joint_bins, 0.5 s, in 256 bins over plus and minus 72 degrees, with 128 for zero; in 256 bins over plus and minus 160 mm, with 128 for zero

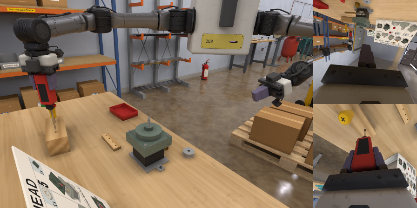R joints 89 75 -96 59 93 -83 -18, 469 -709 259, 0 0 -100, -2 100 0, 42. L joints 84 45 -114 121 23 -6 50, 442 39 230, 23 -88 -43, 97 25 0, 0. Torso joints 476. Base. Camera 1073 -327 467, -91 0 -41, -1 100 2

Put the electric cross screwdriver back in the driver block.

128 127 121 127 132 135 127 86 128 128 128 128 128 128 128 1 128 128 128 128
